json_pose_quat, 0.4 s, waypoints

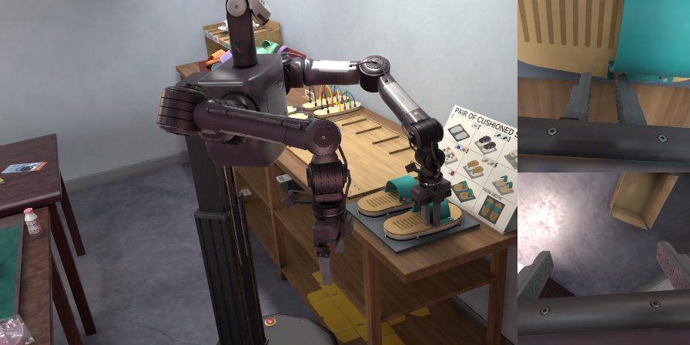R 386 -477 265, 0 0 -100, 0 100 0, 110. L 553 61 67, 3 1 -100, 77 64 3, 24. Base. Camera 644 -1427 953, -35 84 -42, 94 33 -13
{"right": {"position": [0.386, -0.477, 0.265], "rotation": [0.000, 0.000, 1.000, 0.001], "gripper": 0.110}, "left": {"position": [0.553, 0.061, 0.067], "rotation": [0.011, 0.425, 0.905, 0.010], "gripper": 0.024}, "base": [0.000, 0.000, 0.000]}

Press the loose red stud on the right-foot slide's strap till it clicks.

{"right": {"position": [0.390, -0.476, 0.265], "rotation": [-0.002, 0.000, 1.000, 0.001]}, "left": {"position": [0.554, 0.062, 0.078], "rotation": [0.003, 0.425, 0.905, 0.002]}}
